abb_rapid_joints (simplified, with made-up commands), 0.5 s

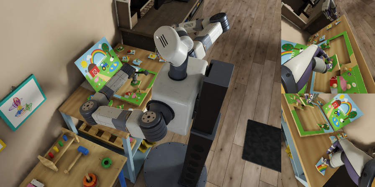R joints 66 110 -94 99 138 -43 -75, 336 -552 67, 3 3 -100, 81 58 4, 8, tips 15 30 124, 15 64 125, 6 43 74, -10 40 66, -21 39 60. L joints 72 0 -90 99 53 -58 32, 385 -226 80, 2 -4 -100, -31 95 -4, 1, tips 15 -36 124, 16 -58 125, 7 -45 63, -10 -42 56, -22 -42 51. Torso joints 583. Base. Camera -130 685 1108, 31 -59 -74, -91 -42 -5
T_ROB_R: MoveAbsJ [66.1,110.2,-93.7,99.4,137.9,-43.3,-75.3], v10, fine, tool0;
T_ROB_R: g_MoveTo 8.4;
T_ROB_R: Set_thumb [15.3,29.9,124.4];
T_ROB_R: Set_index [15.5,63.5,125.5];
T_ROB_R: Set_middle [6.2,43.2,74.0];
T_ROB_R: Set_ring [-9.8,40.2,66.1];
T_ROB_R: Set_little [-21.2,38.8,59.5];
T_ROB_L: MoveAbsJ [72.4,-0.1,-89.8,99.1,53.0,-58.4,31.6], v10, fine, tool0;
T_ROB_L: g_MoveTo 0.9;
T_ROB_L: Set_thumb [15.0,-35.6,124.2];
T_ROB_L: Set_index [16.4,-57.7,125.1];
T_ROB_L: Set_middle [6.7,-45.3,62.6];
T_ROB_L: Set_ring [-10.0,-42.4,56.1];
T_ROB_L: Set_little [-22.0,-41.7,50.7];
Set_torso [583.1];
Set_base [0.0,0.0,0.0];

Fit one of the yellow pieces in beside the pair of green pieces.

T_ROB_R: MoveAbsJ [66.9,110.1,-96.6,95.4,140.6,-41.5,-76.2], v80, fine, tool0;
T_ROB_R: g_MoveTo 8.7;
T_ROB_R: Set_thumb [15.7,29.9,124.4];
T_ROB_R: Set_index [15.4,62.8,125.4];
T_ROB_R: Set_middle [6.1,43.2,74.2];
T_ROB_R: Set_ring [-9.8,40.2,65.6];
T_ROB_R: Set_little [-20.5,38.8,58.7];
T_ROB_L: MoveAbsJ [69.5,-5.4,-93.2,93.7,57.0,-52.5,20.1], v150, fine, tool0;
T_ROB_L: g_MoveTo 0.0;
T_ROB_L: Set_thumb [16.0,-47.1,120.6];
T_ROB_L: Set_index [17.8,-47.7,122.0];
T_ROB_L: Set_middle [6.6,-45.3,62.4];
T_ROB_L: Set_ring [-10.5,-41.9,56.7];
T_ROB_L: Set_little [-21.7,-41.7,50.6];
Set_base [0.0,0.1,0.0];
